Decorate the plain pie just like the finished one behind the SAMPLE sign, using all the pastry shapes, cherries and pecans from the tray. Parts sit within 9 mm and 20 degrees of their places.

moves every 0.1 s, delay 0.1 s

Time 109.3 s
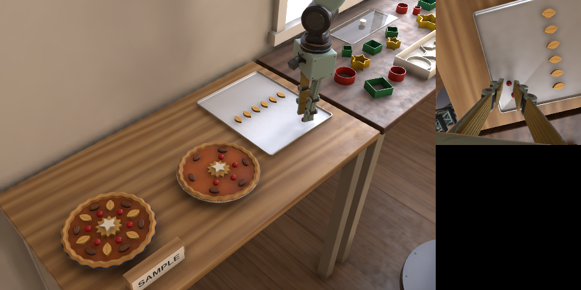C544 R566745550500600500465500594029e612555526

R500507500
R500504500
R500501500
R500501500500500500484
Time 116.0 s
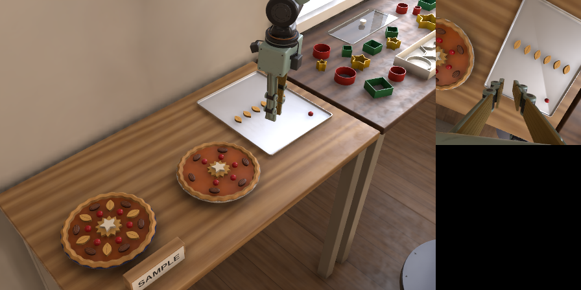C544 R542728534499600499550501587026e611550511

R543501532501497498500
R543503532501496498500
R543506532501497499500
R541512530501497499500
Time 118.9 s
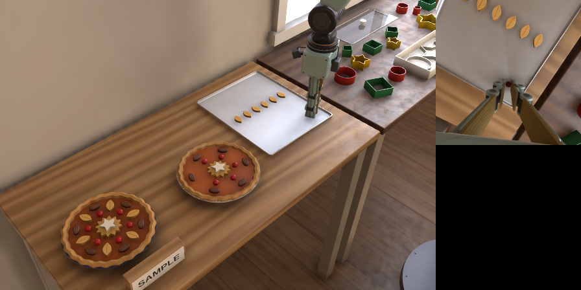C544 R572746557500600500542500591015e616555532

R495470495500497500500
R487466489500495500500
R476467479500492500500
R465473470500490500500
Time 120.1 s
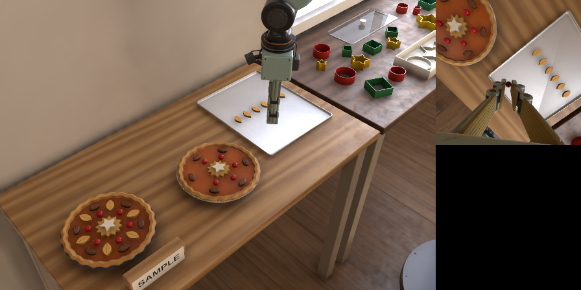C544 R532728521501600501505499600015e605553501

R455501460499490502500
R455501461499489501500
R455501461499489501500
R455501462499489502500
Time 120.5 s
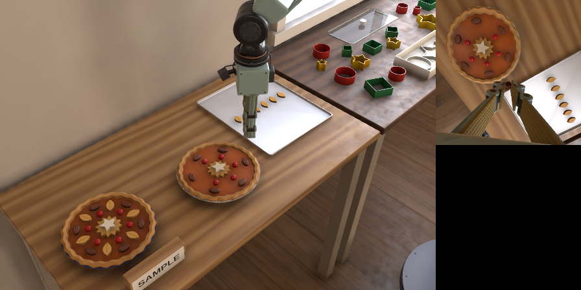C544 R513727505502600501490499599015e596561491

R455503461499489502500
R455503461499489502500
R456506463499489502500
R459508466499490502500
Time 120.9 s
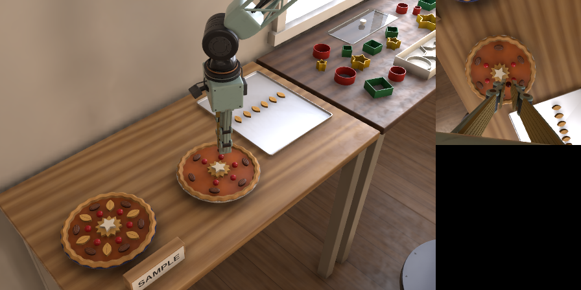C544 R495728489502600501474499597015e587571481

R466511472499491502500
R474513479499492502500
R485513487499494502500
R493511494499496502500
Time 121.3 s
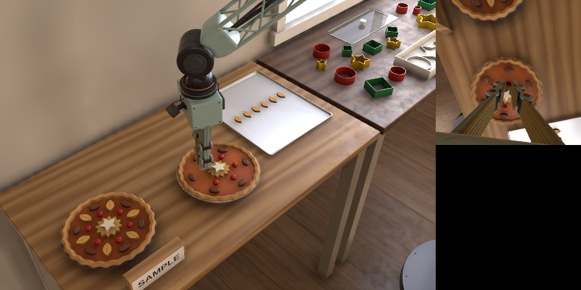C544 R484733479502600501463500593015e580581476

hold
R500502501499500502500
hold
hold
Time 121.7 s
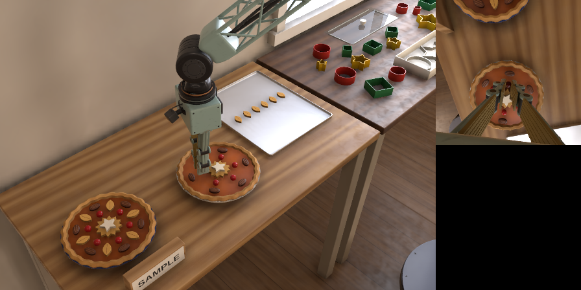C544 R484735479500600500462500592015e580581476

R500504500
R500508500
R500512500
R500511500
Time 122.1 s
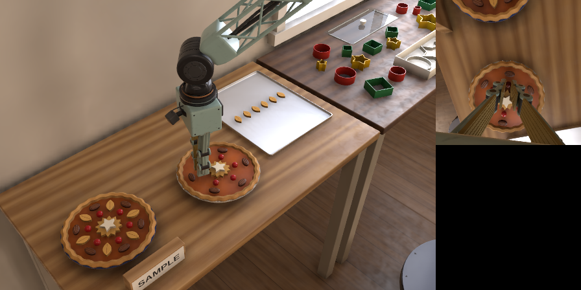C544 R484737479500600500462500592015e579583476

R500508500
R500505500500500500505
hold
hold
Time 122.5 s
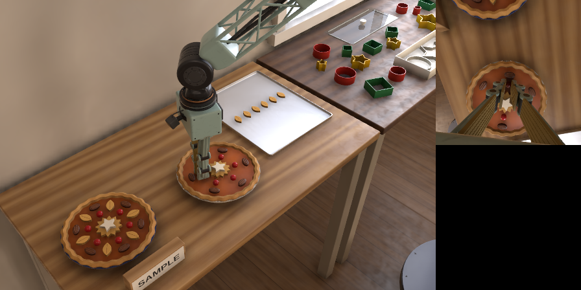C544 R484740479500600500462500592019e578584476

hold
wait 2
R500494500
R500486501
R503479507500505500500
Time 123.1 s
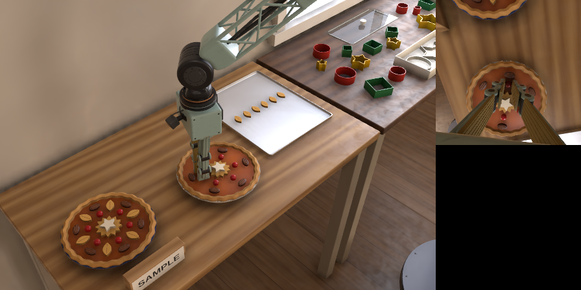C544 R484738479500600500462500592020e579583476

R506478515500510500507
R511481525500515500500
R514486533500518500500
R516492539500520499500
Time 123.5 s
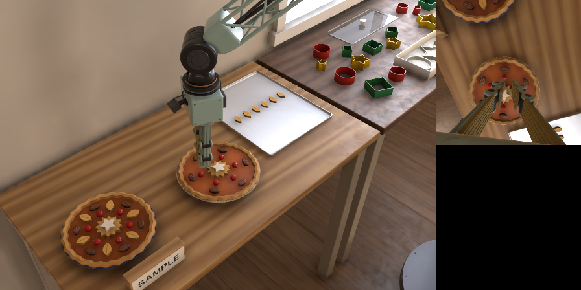C544 R487730486499600500477499597024e584575481

R517495541500520499500
R516497540500520499500
R516498540500520499500
R516499540500519499500
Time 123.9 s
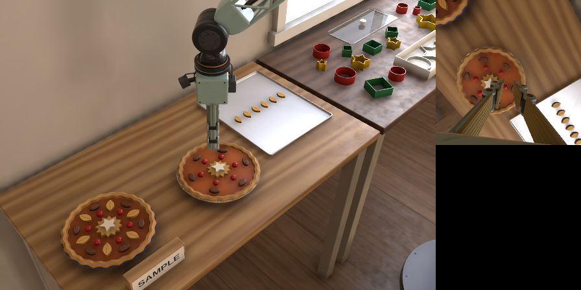C544 R493728503499600500506500600027e587572492

R517500540501519499500
R517500540501520500500
R516500541501520500500
R516502540501520499500
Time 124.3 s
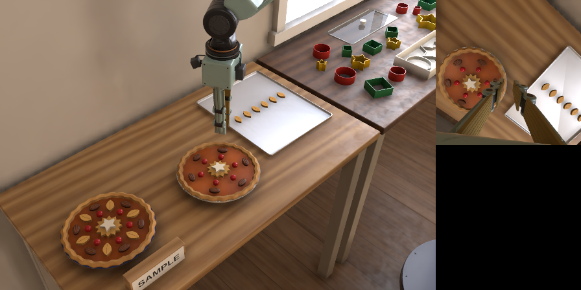C544 R500728520499600500535501594027e591569502

R516503540501519499500
R516505539501519499500
R516507539500520500500
R515513536501520500500
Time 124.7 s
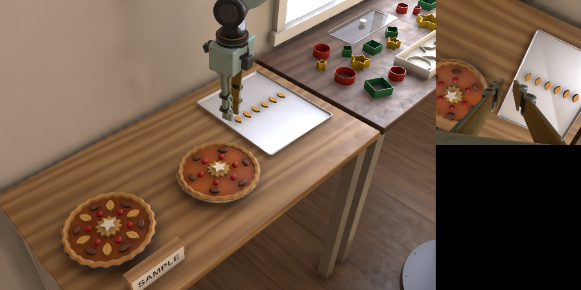C544 R506730537500600500559500580027e594569512

R514517532501519499500
R510520523501517499500
R506520515501515500500
R503515506501511500500
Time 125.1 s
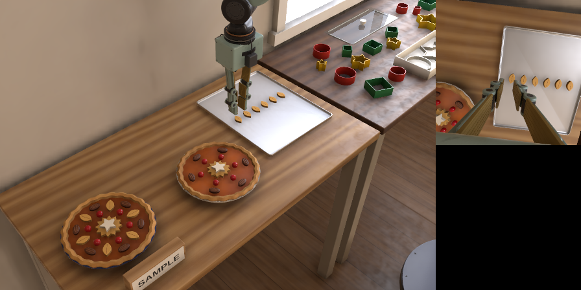C544 R511737549500600499579500562027e593574519

R501509502501506500500
R500504500501502500500
R500502500
hold
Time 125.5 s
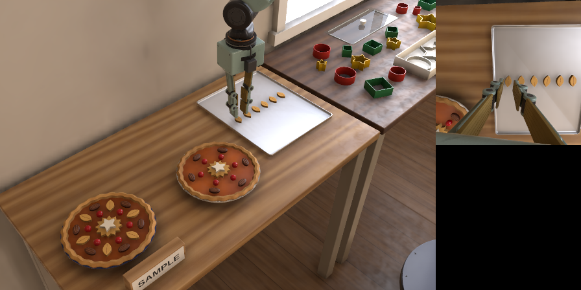C544 R512740550500600500584500555027e592575519

hold
R499508499500498500500
R499515498500497500500
R500518498
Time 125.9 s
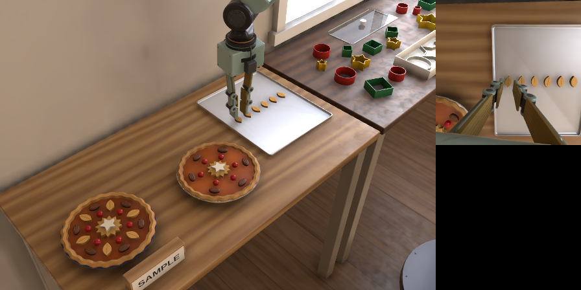C544 R511743549500600500582500557027e591577520

R500512499
R500507500
R500505500
hold
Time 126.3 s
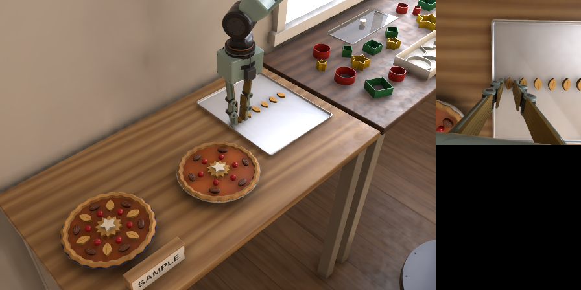C544 R512747549500600500582500557027e590579520

hold
hold
R500500500500500500490
hold
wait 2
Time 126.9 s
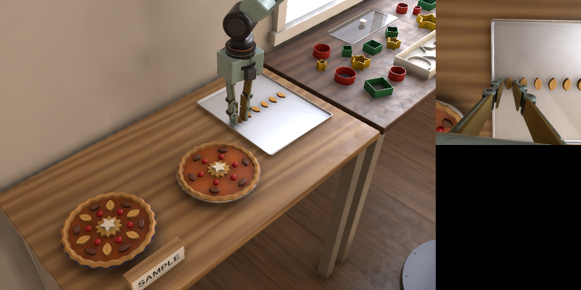C544 R512747549500600500582500557020e590579520

hold
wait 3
R500493500
R499484499
R498474496500504500500
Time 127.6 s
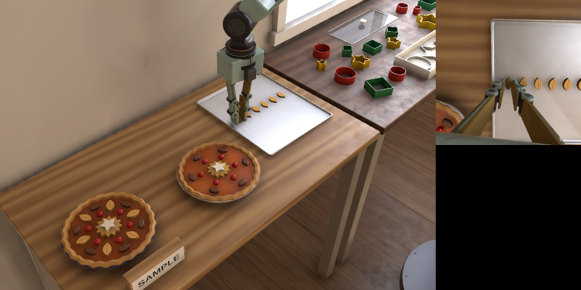C544 R512746549500600500582500557019e591577519

R496469491500509500500
R493469480500514500500
R489473469500517500500
R486480460500518499500
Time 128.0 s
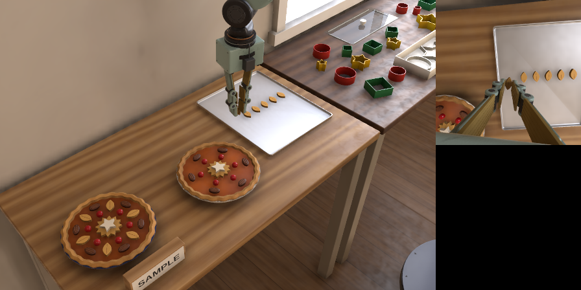C544 R509733543499600500590501545019e594570513

R485487457500518499500
R484492456500518499500
R485496455499518500500
R484499454499518500500
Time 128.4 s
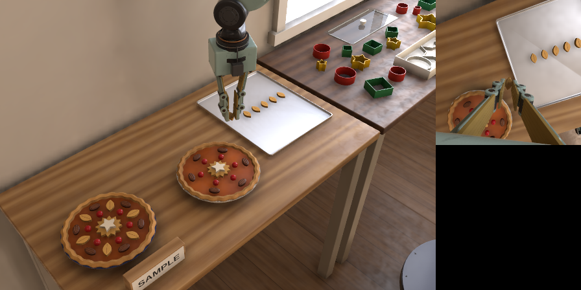C544 R503728525500600501598500519019e592568501

R484500455499518500500
R484500455499518500500
R484500455499518501500
R484500454499518501500
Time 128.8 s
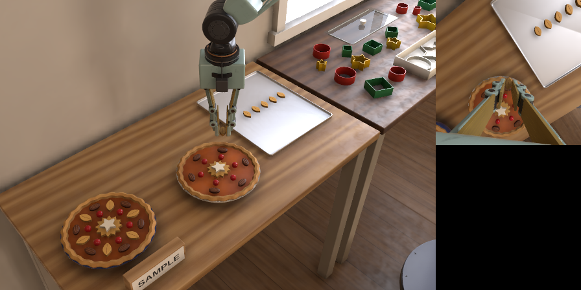C544 R497728506501600501600499493019e588570490

R484501455499518500500
R484502455499518500500
R484504455499517501500
R485505456500517501500
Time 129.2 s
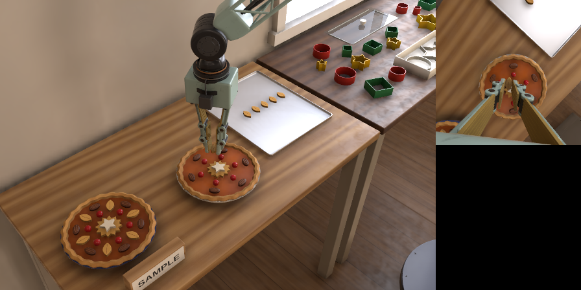C544 R491728487501600501594499467019e584574479

R486507460499518501500
R488510467499516501500
R492511476499514501500
R495510486499509501500
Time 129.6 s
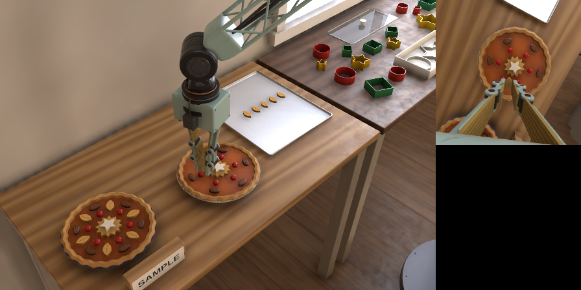C544 R486732472501600501584500445019e581579471

R498509494499505501500
R500506499499502501500
hold
hold
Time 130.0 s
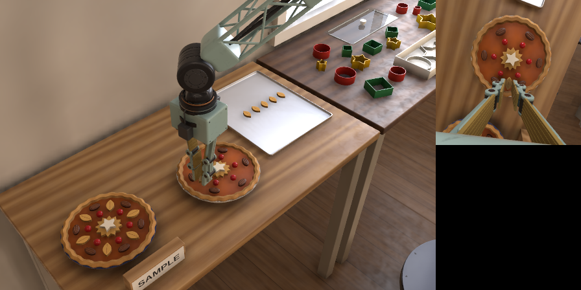C544 R485735469500600500579500439019e580580470

hold
R500504500
R500509500
R499512500
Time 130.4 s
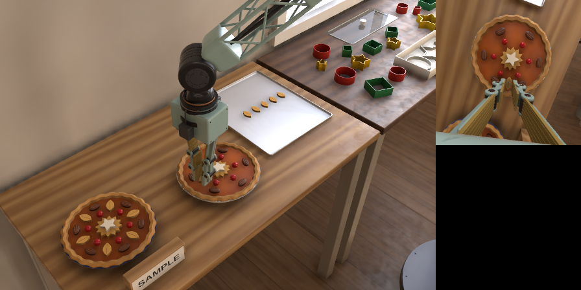C544 R485735469500600500579500439019e580581470

R499511500
R500507500
R500505500500500500505
hold
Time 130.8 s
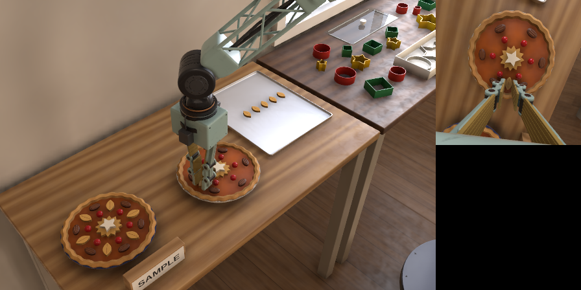C544 R485740469500600500579500439019e579583470

hold
hold
hold
hold
R500492500
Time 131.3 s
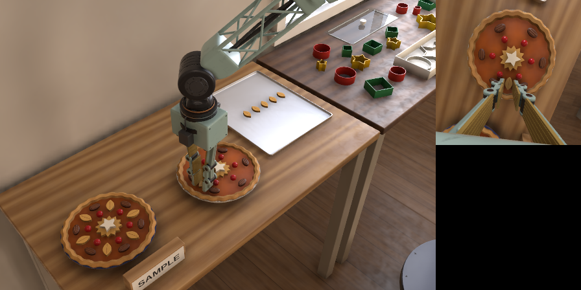C544 R485740469500600500579500439024e578584470

R501483502
R505476510500495500500
R509477521500490500503
R514482534500485500500
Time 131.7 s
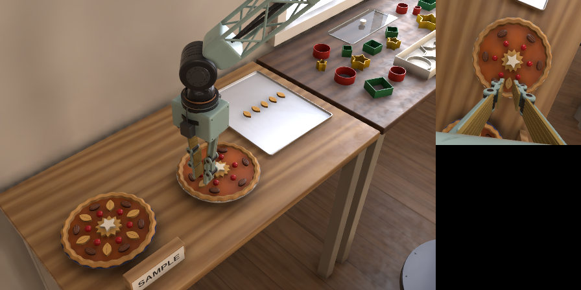C544 R486732473499600500583501445024e582577472

R518488543500482499500
R520493548500480499500
R520496548500480499500
R520497548500480499500
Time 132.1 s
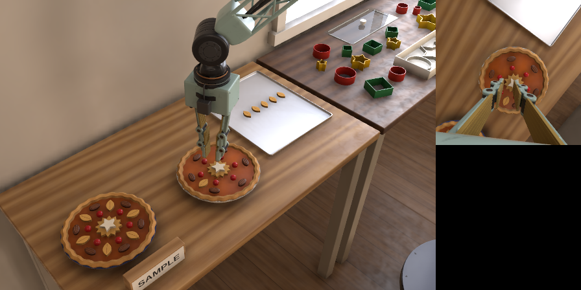C544 R494728492499600500595501470027e587571484

R520499548500481499500
R520501548501481499500
R520499548501480499500
R521500548501480499500
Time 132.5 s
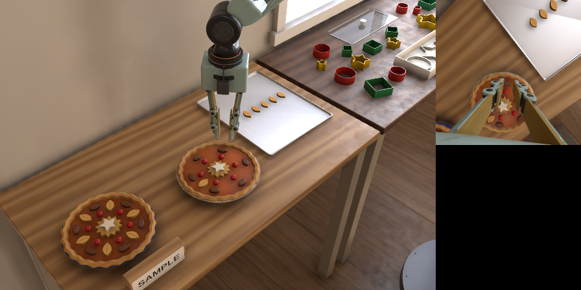C544 R502728512499600499600501498027e591567496

R520500548501480499500
R520501548501480499500
R520502548501480499500
R520504548501481500500
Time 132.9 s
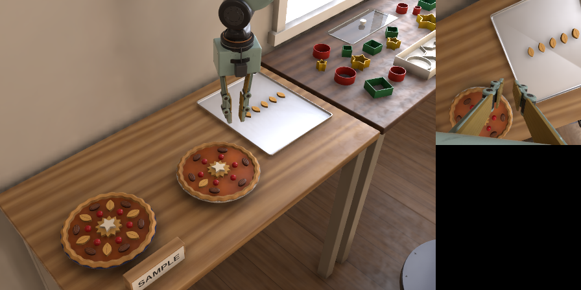C544 R510728532500600499596500527027e595566508

R520506547501481500500
R519511544501481499500
R517516540501480499500
R512521530501482500500
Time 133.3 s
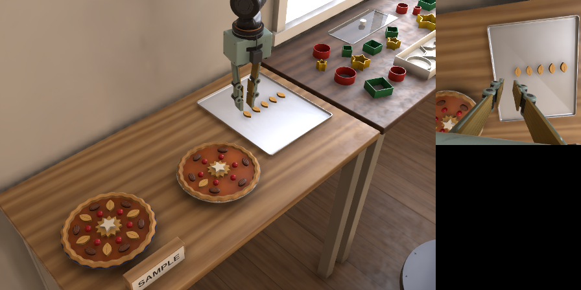C544 R517733551500600499585501553027e598568520

R508522519502485500500
R504518508502490500500
R502511503502494500500
R500505501
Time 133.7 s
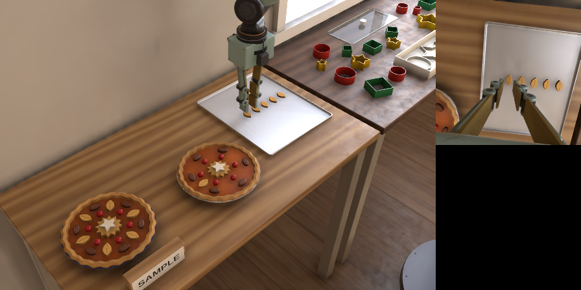C544 R520740556500600500575500567027e597571524

hold
hold
R500499500500500500500
hold
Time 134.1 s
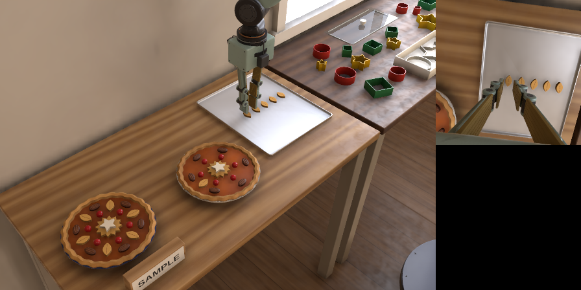C544 R520740556500600500574500567027e596572524

hold
R500508499500501500500
R500515499
R499518500
R499513500
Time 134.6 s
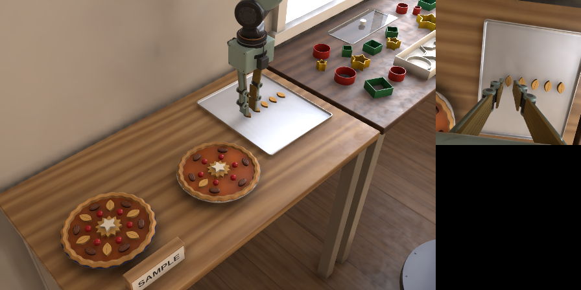C544 R520744556500600500575500566027e594575524

R500508500
hold
R500501500
hold
